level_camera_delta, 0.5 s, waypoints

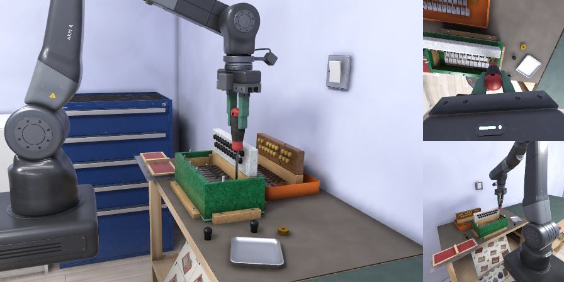R 63 156 857, 1 100 1, 53 1 -85, 31. Base. Camera 387, 0 23 97, 100 -1 0

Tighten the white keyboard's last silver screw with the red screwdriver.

R499503503500623502491
